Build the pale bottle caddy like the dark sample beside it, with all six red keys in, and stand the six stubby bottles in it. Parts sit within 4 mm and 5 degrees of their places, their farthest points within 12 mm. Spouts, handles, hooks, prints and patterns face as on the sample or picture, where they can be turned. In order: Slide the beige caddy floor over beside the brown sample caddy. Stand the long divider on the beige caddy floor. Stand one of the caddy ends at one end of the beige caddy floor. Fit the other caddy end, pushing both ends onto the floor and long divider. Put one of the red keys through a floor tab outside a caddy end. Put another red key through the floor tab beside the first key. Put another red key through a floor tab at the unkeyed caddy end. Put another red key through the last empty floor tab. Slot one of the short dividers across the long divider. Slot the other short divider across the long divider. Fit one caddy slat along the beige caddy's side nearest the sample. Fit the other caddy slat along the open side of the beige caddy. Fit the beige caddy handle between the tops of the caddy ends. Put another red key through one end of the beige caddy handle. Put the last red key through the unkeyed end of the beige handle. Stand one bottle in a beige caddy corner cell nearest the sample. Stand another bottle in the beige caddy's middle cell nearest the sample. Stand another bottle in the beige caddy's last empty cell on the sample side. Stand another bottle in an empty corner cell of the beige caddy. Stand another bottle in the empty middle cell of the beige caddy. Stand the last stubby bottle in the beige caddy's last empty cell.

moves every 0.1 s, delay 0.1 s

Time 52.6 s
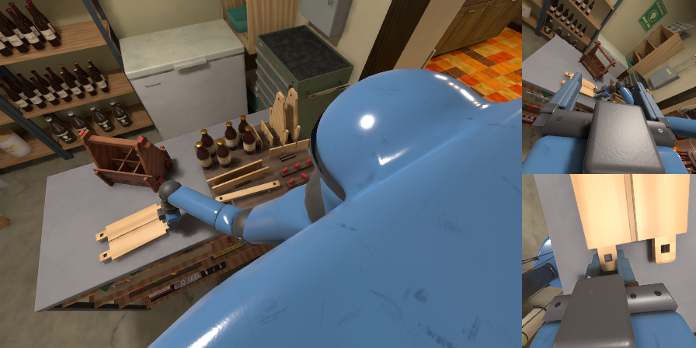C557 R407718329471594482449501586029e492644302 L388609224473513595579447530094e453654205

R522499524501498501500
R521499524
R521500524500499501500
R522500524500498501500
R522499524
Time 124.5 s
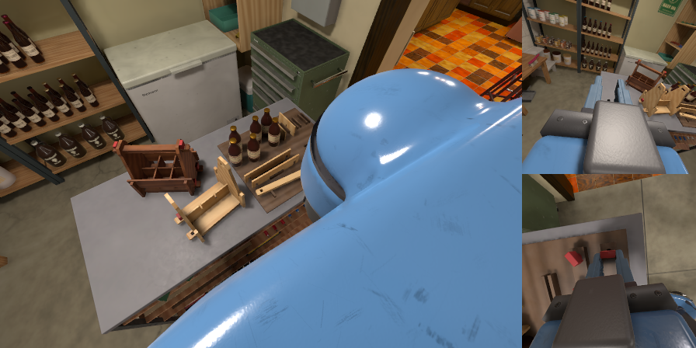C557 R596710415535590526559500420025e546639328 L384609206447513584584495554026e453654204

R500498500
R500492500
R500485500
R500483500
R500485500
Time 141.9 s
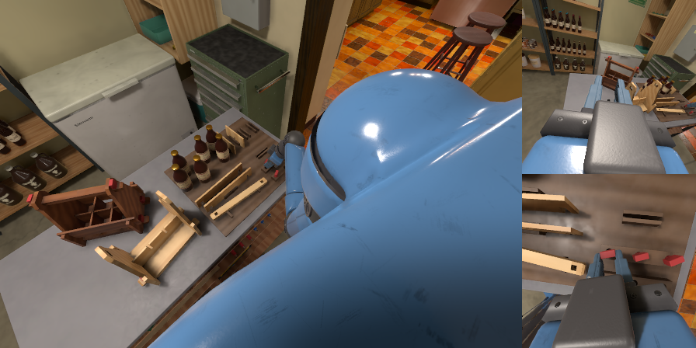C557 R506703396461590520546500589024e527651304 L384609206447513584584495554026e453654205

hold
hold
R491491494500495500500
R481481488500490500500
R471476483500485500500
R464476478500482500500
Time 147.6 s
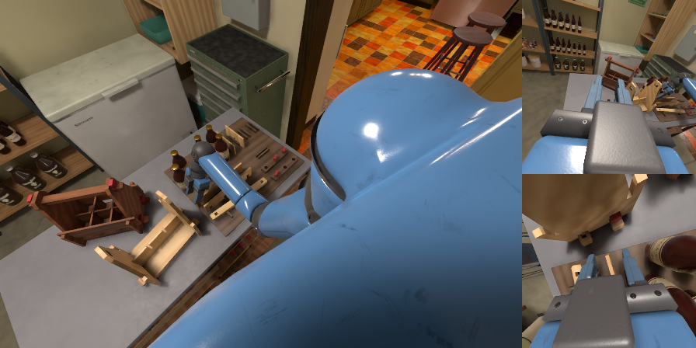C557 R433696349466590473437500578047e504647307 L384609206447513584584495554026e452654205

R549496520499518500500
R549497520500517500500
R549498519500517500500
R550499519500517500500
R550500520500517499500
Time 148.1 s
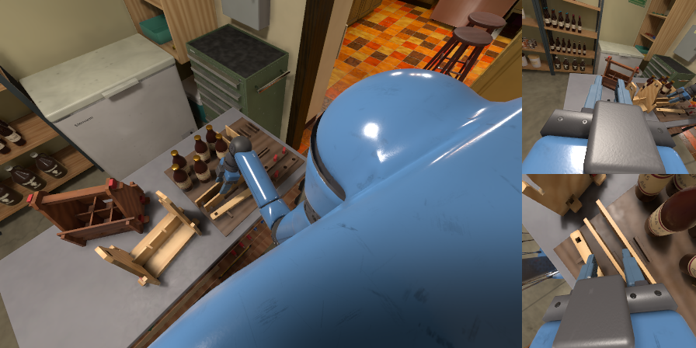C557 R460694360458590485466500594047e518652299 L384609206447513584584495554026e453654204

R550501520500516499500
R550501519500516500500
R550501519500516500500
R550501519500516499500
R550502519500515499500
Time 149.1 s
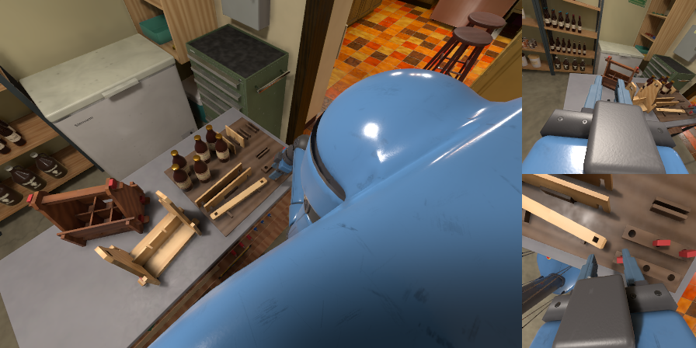C557 R513699381457590511526501597047e528653295 L384609206447513584584495554026e453654204

R518513508500508499500
R510508504
R504503502
hold
hold
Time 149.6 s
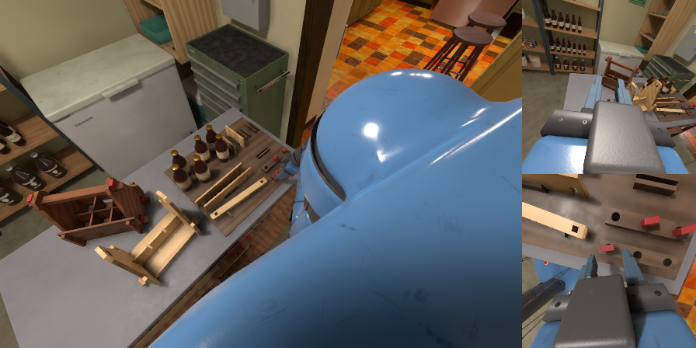C557 R520704384459590515535501594047e530652297 L384609206447513584584495554026e453654205

hold
R497506500501502500500
R494511501501503500500
R494512501
R495510502
R497506502
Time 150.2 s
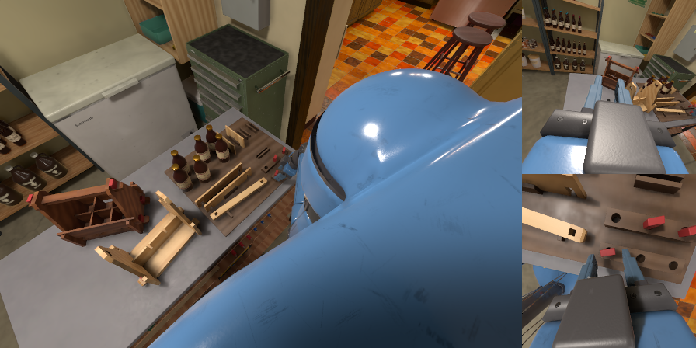C557 R518709384459590516537500593047e529652296 L384609206447513584584495554026e453654205

hold
hold
R500499500500500500460
R500499499500500500460
R500500500500500500460
R500500500500500500460
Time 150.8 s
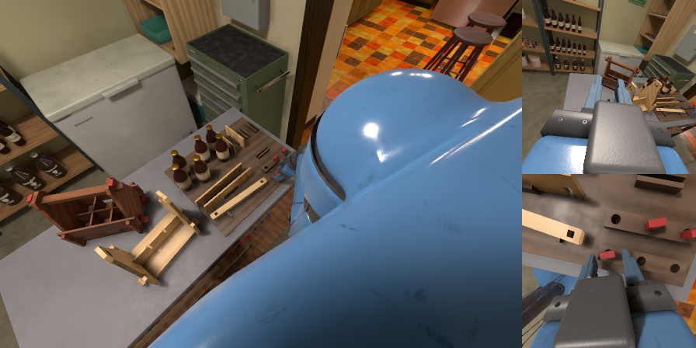C557 R518710385459590516537500593040e529652296 L384609206447513584584495554026e453654205

hold
hold
R500499500
R500492500
R500485500
R500483499
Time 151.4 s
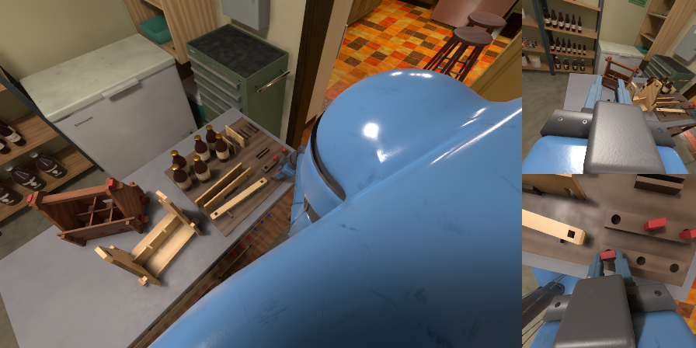C557 R518708385459590517537500593024e529652296 L384609206447513584584495554026e453654204

R500485500
R500491500
hold
hold
hold
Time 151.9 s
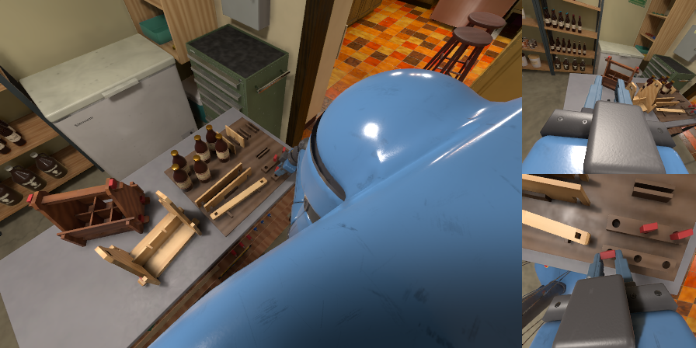C557 R518702385459590516537500593024e529652296 L384609206447513584584495554026e453654205

R492495493500496500500
R482491484500491500500
R473489476500486500500
R466488472500483500500
R462489471500482500500
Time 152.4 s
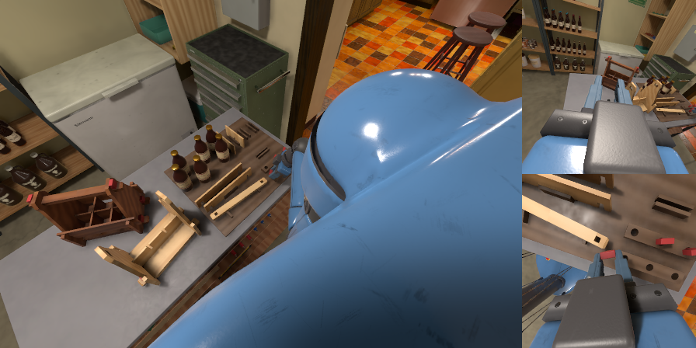C557 R509699377458590510522499598024e528653292 L384609206447513584584495554026e453654204

R461492471500482501500
R461494472499482501500
R461495472499482500500
R460496473500482500500
R459497473500482501500
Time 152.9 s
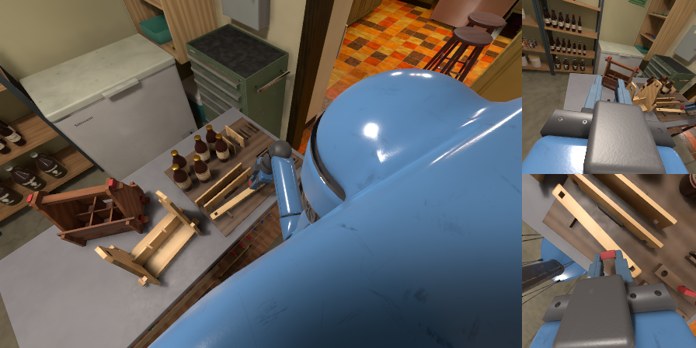C557 R487695361457590495488500599024e526653286 L384609206447513584584495554026e453654204

R458498473499482501500
R458499474499482501500
R458501474500482501500
R458502475500483500500
R458503476500483500500
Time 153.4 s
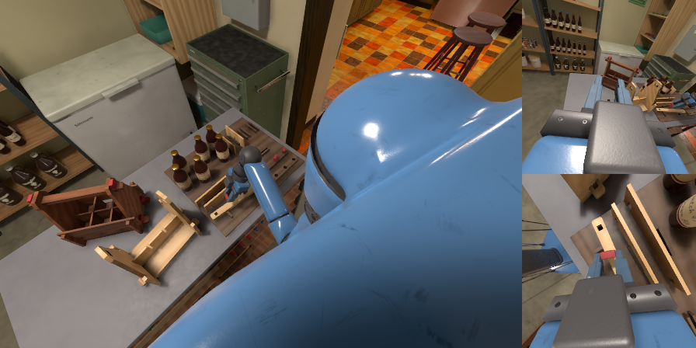C557 R464694346461590481455500589024e525653287 L384609206447513584584495554026e453654205

R458504477499482501500
R458507479499482501500
R459510481500483500500
R463512484500484500500
R467514488500485501500
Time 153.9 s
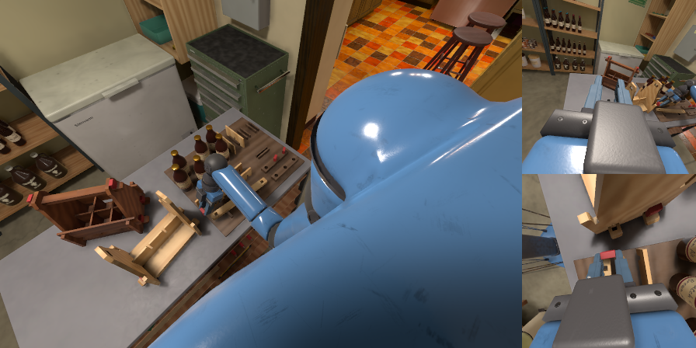C557 R443698335469590469430500571024e516652295 L384609206447513584584495554026e453654205

R475513492500489501500
R484509496500493500500
R492505498500496500500
R497502499
hold
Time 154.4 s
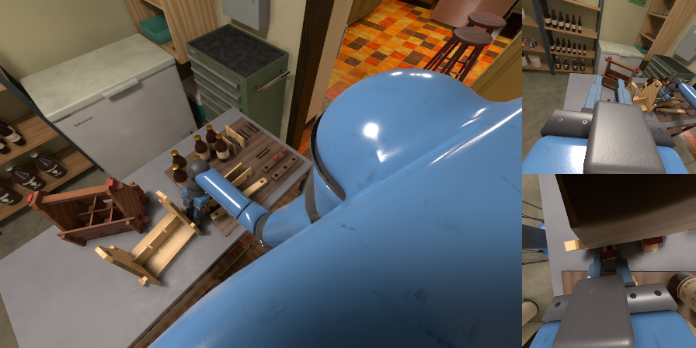C557 R432704330475590464418500557024e507649300 L384609206447513584584495554026e453653204

hold
hold
R498502497
R496505495
R497507496
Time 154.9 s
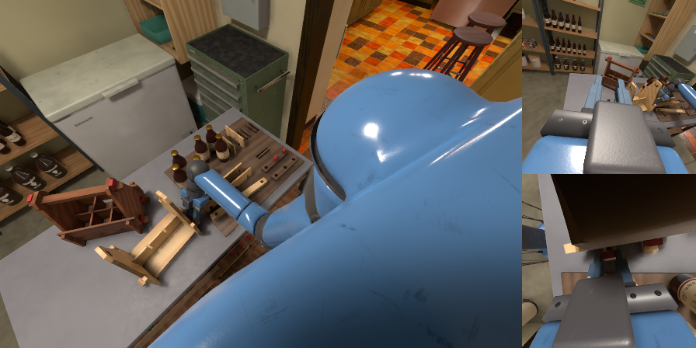C557 R431705330475590464418500557024e507649300 L384609206447513584584495554026e453654204

R499507498
R500508500
R500510500
R500513501501500500500
R500514501
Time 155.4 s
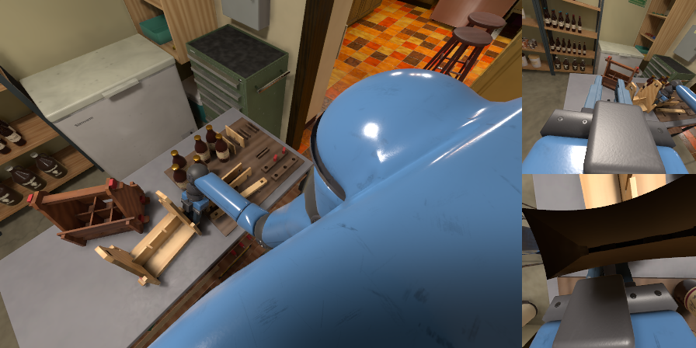C557 R430709329475590463418500557024e506649300 L384609206447513584584495554026e452654205

R500510501
hold
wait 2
R500503501
R500502501501500500515
hold
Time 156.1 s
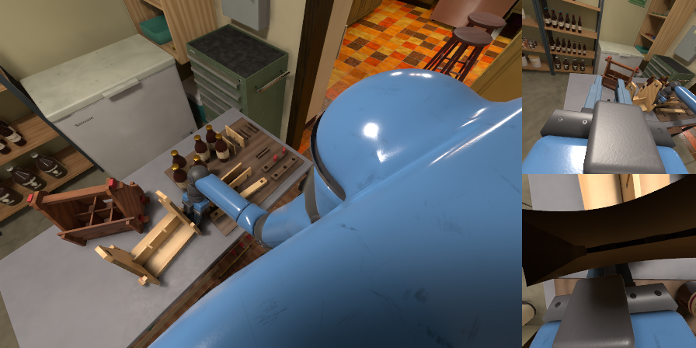C557 R430711329475590464418500557024e506649300 L384609206447513584584495554026e452654205

hold
hold
R501497501
R504487505500501500500
R507477511500504500477
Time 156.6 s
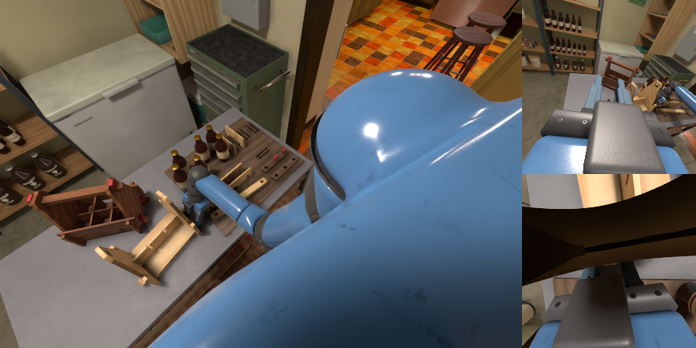C557 R430711329475590464418499557039e506649299 L384609206447513584584495554026e453653204

R510469518500510501500
R512466524500515502500
R513470528500517502500
R514477531500518502500
R514485535500518501500
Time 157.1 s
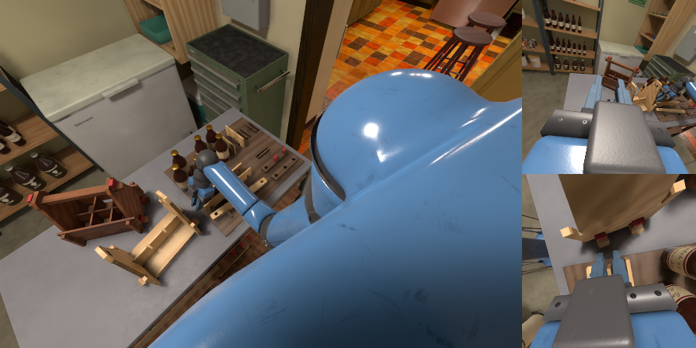C557 R436695340466589471431497572016e511650300 L384609206447513584584495554026e453654205

R515491537499518501500
R516495539500518501500
R517498541500518501500
R517499541500518501500
R518499540500518500500
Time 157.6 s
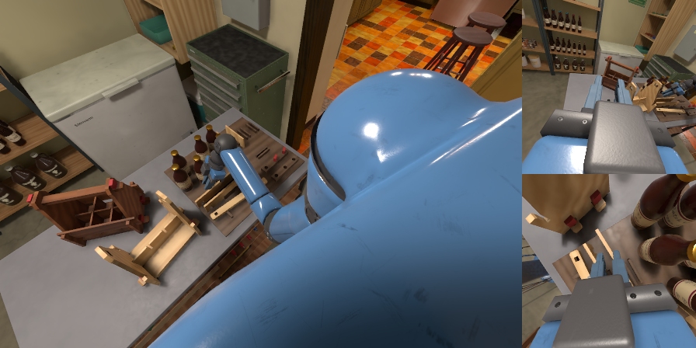C557 R444691361456588484460497592016e513650304 L384609206447513584584495554026e453654205

R520499540500518500500
R520499540500518500500
R520500539500518501500
R520500539500518501500
R520500539500518500500
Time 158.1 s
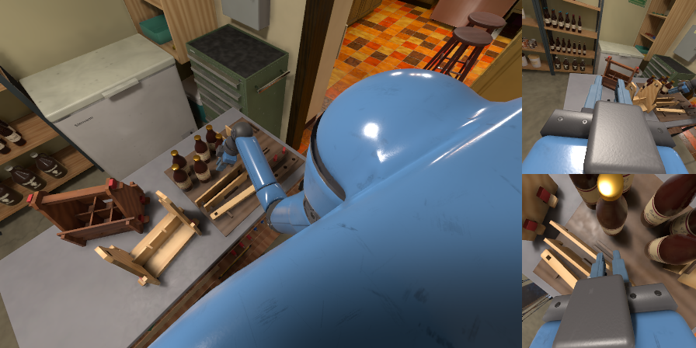C557 R455690383452587499494497600016e515648311 L384609206447513584584495554026e453654204

R520500538500518500500
R519500537500518500500
R518500536500518500500
R517501536500518500500
R515502536500518501500
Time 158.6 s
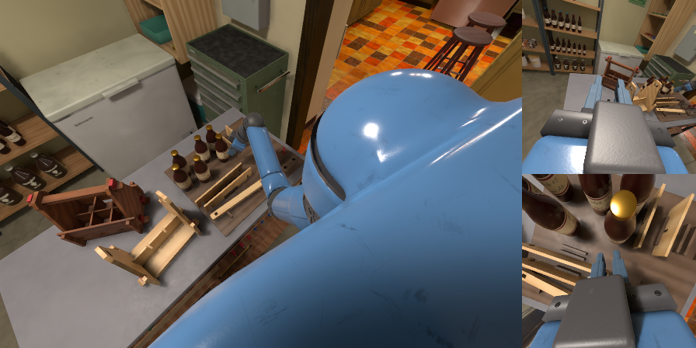C557 R466691404454587515528498596016e516645319 L384609206447513584584495554026e453654204

R513503537500518501500
R511504538500518500500
R508506537500517500500
R506507533500515501500
R503505526500511501500
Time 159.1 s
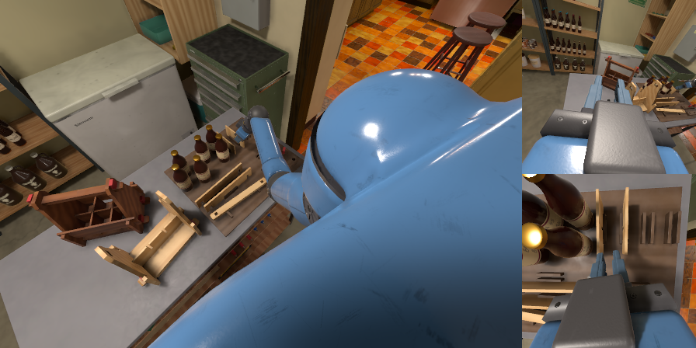C557 R472693425460587529559500581016e515639330 L384609206447513584584495554026e453654205

R502504518501508500500
R500502509501505500500
R500500502
R500499500
hold
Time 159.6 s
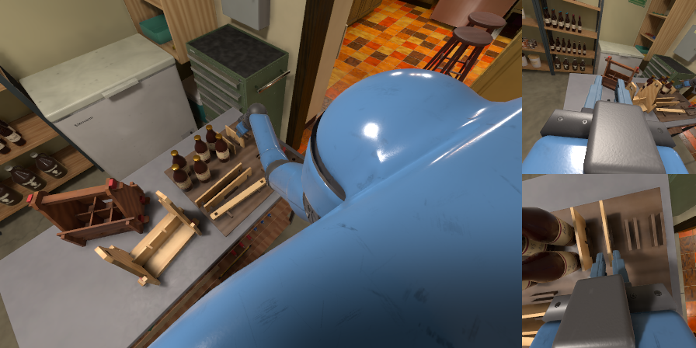C557 R473695434464586535569500572016e514635336 L384609206447513584584495554026e453654204

hold
hold
R498506502
R495512504
R494514505
R494514506
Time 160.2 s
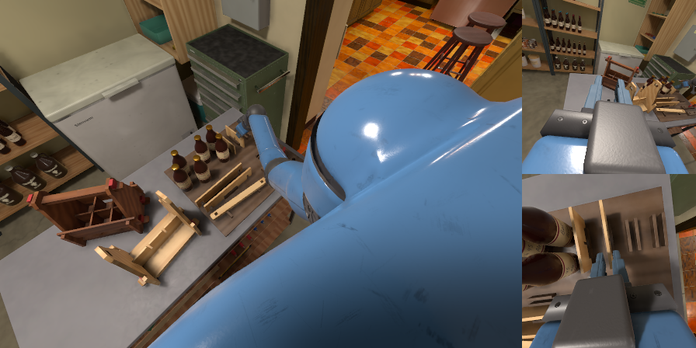C557 R472698435464586535569500572016e513633338 L384609206447513584584495554026e453654205

R495512506
R496510504
R498506502
hold
hold
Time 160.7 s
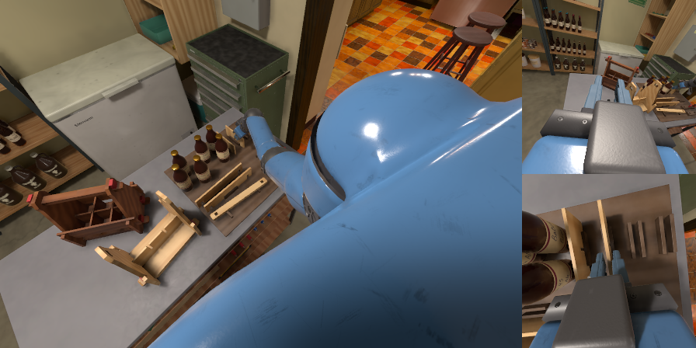C557 R469704437464586535569500572016e511628343 L384609206447513584584495554026e453654204

R500500499499500500484
hold
hold
hold
hold
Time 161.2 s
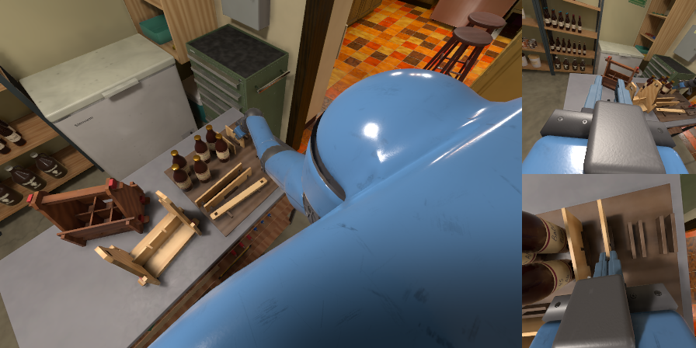C557 R469704437464587534569501572005e511628344 L384609206447513584584495554026e453654205

hold
R500498500
R500492500
R500486500
R500484499
R500485499
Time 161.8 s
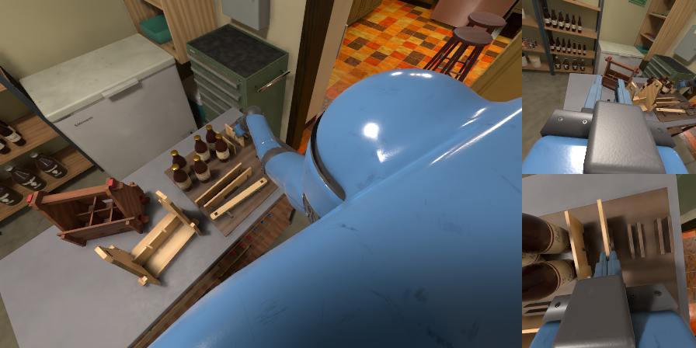C557 R469701437464587534569500573005e511629342 L384609206447513584584495554026e453654204

R500491500
hold
hold
R499487496501500500500
R498473490502500501500
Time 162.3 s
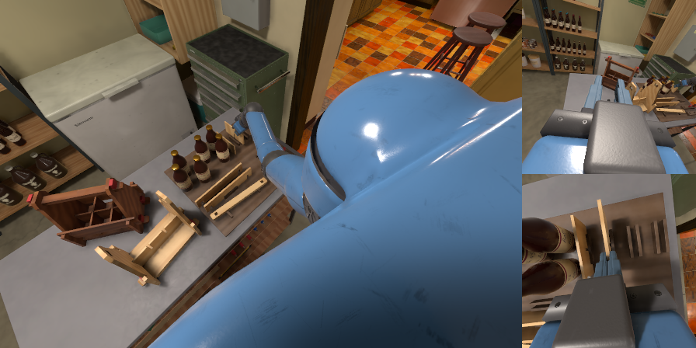C557 R469697437464587534569500572005e511630341 L384609206447513584584495554026e453654205

R496462483502499501500
R493455478502499501500
R490453475502499502500
R489455473502499502500
R487458470502498501500
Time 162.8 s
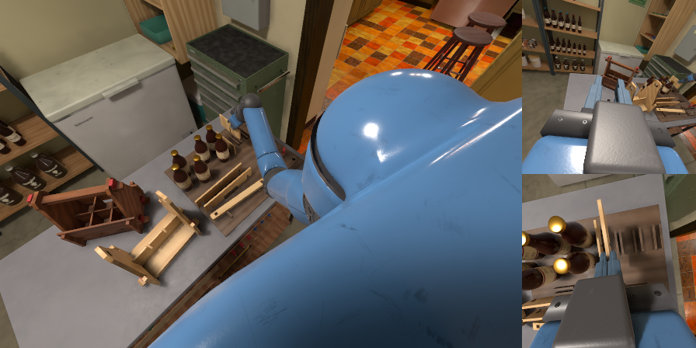C557 R467676428462584537568499573005e512639330 L384609206447513584584495554026e453653205

R484461467501498501500
R482465463501499502500
R480469460501499501500
R477474458500498501500
R476477457
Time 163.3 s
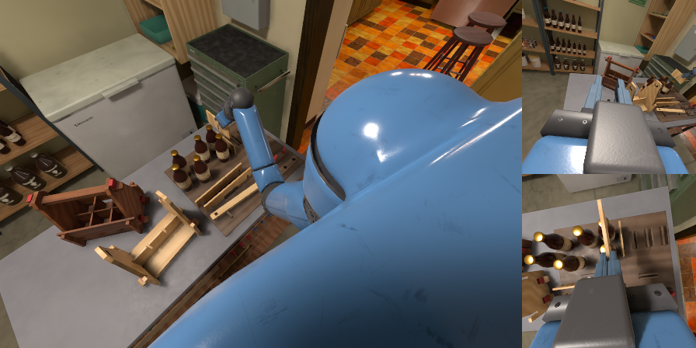C557 R458656408459582539567498574005e511644320 L384609206447513584584495554026e453653204

R476479456500498501500
R475481456
R475482455499498500500
R475483454499498500500
R475484454
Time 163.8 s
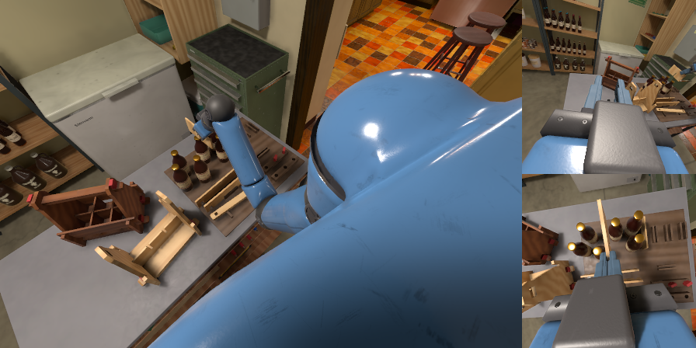C557 R445644384457582538565499576005e506646311 L384609206447513584584495554026e453654204

R475485454500499501500
R475488454499498501500
R476490453
R476493452499498500500
R476497452
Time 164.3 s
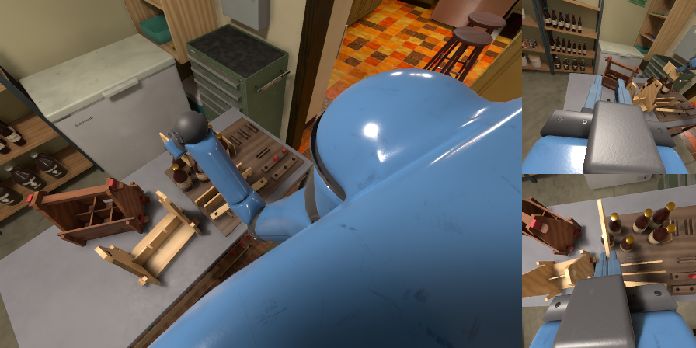C557 R432637358456582536563500578005e500647303 L384609206447513584584495554026e453654205

R476500452
R476503452499499500500
R477509453499498500500
R478516455499498499500
R480524458499498499500
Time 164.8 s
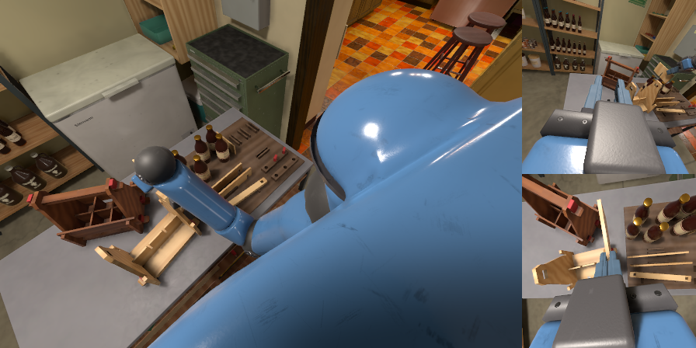C557 R419638332456583535561500579005e497648293 L384609206447513584584495554026e453654205

R483531461499498499500
R485537465499498499500
R486540469498498499500
R488543472498498499500
R489544473498498499500
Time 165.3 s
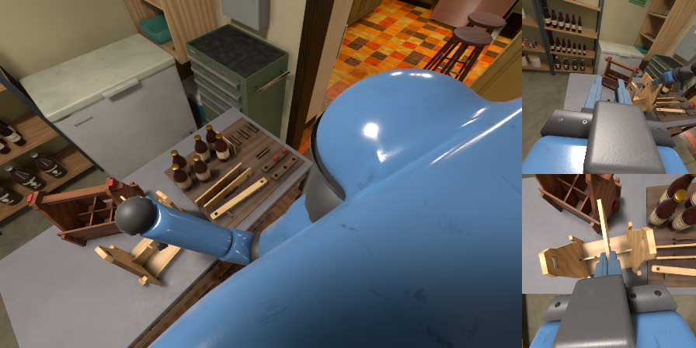C557 R409656311457584532559500581005e501650285 L384609206447513584584495554026e453654205

R490543477499498499500
R492539481499499498500
R495531486
R496521490499499500500
R498511495499499500500
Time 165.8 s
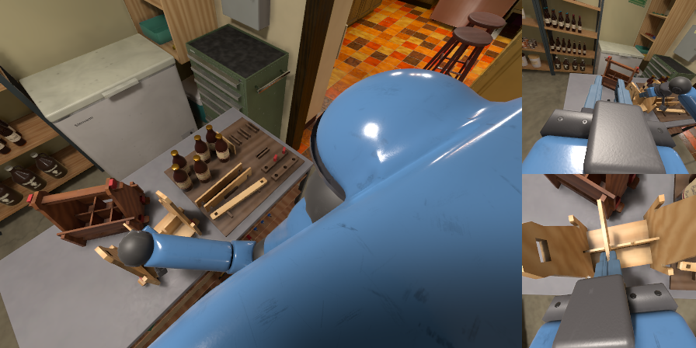C557 R404678299459586529557499582005e505651282 L384609206447513584584495554026e453654205

hold
R500500500
hold
hold
hold
R500504500
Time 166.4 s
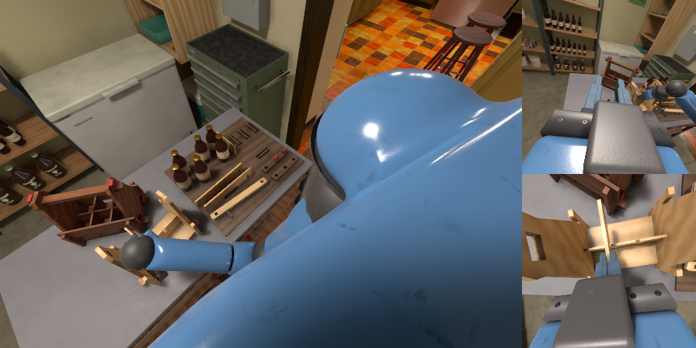C557 R403681297459587528556500583005e505651282 L384609206447513584584495554026e453654205

R500509500
R501511500
R500511500
R500511500
R500511500
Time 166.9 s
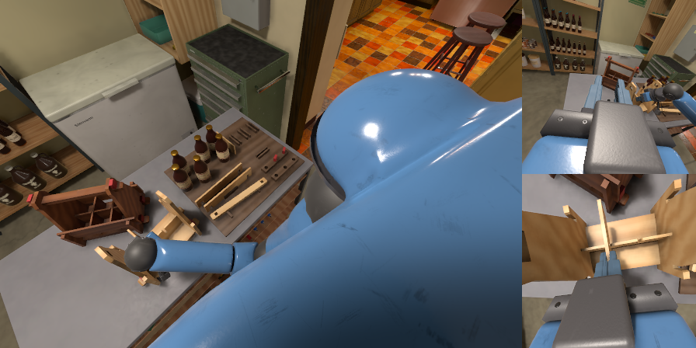C557 R403686297459587528556500583005e506651282 L384609206447513584584495554026e453654205

R500513500
R501515500
R501517499
R500518499
R500518500
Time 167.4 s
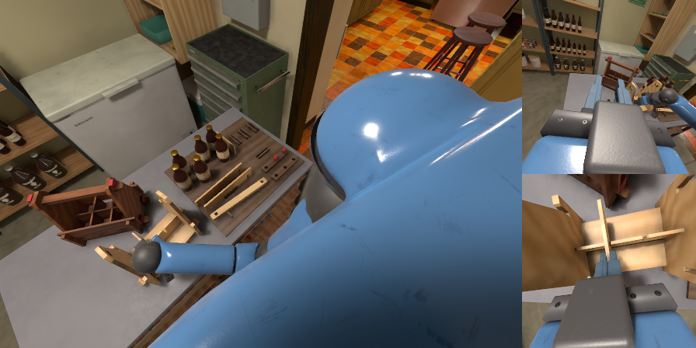C557 R403695297459587528556500583005e507651282 L384609206447513584584495554026e453654205

R500515500
R500509500
hold
hold
R501500500
R500500500500500499512
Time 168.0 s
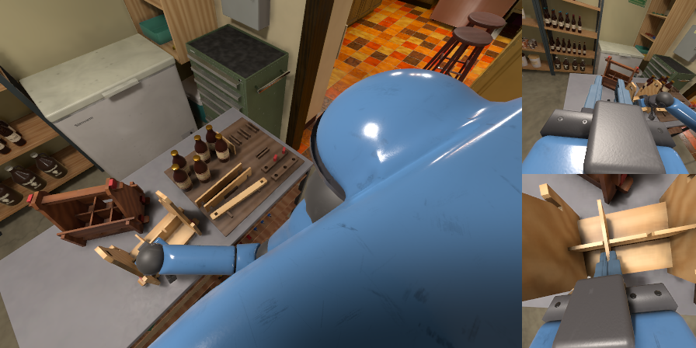C557 R403700297458586528556500583005e507651282 L384609206447513584584495554026e452654205

R500499500
R500499500500500500500
R500500500
R501498499
R505489496
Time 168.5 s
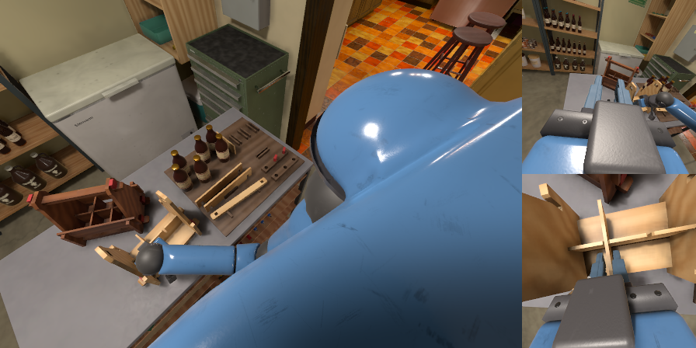C557 R403700297459587528556500583017e507651282 L384609206447513584584495554026e453653205

R511479494
R517476497
R523478503499501499500
R532481513499502499500
R539483522499502498500
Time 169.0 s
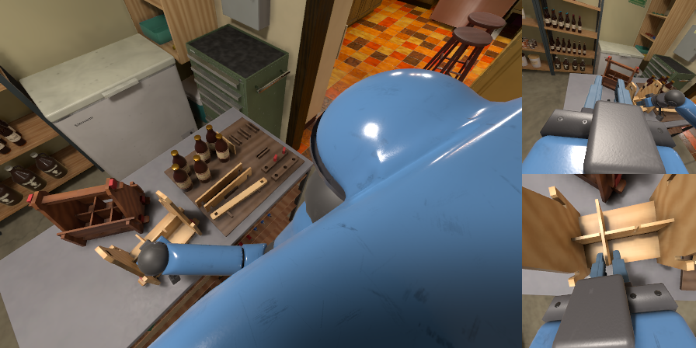C557 R411690296459587528557500582017e513652282 L384609206447513584584495554026e453654205

R539484530499502498500
R536484536499502498500
R533486539500503498500
R531487542500503498500
R529490544500502498500
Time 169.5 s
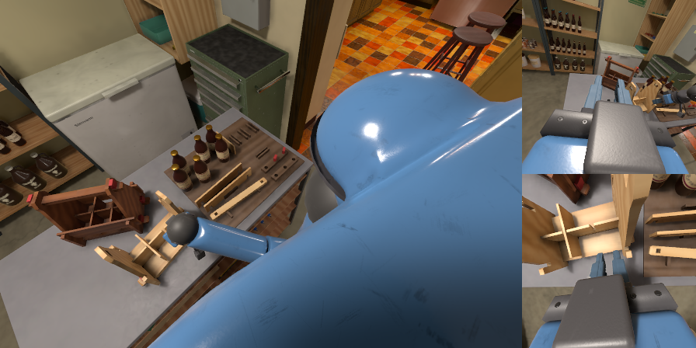C557 R431681313463589528560500580017e527654282 L384609206447513584584495554026e452654204

R526493546501502499500
R524497548501502499500
R522500549501502499500
R520504550501502500500
R519507550501502501500
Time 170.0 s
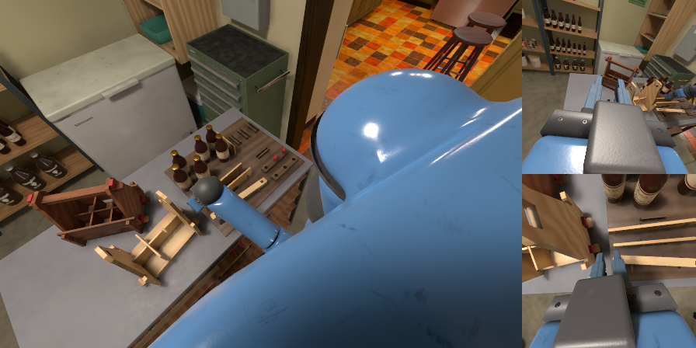C557 R445678338466589529563499578017e528653282 L384609206447513584584495554026e453654205

R518508550501502501500
R518509550
R519511550501502501500
R520512549
R521512548501502501500
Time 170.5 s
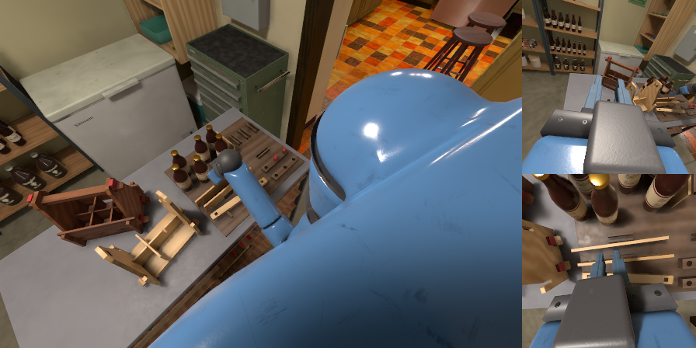C557 R456683366465588531565499576017e523653287 L384609206447513584584495554026e453654205

R521512548
R521513547501502500500
R519514548501502500500
R515514549
R510513550501501501500
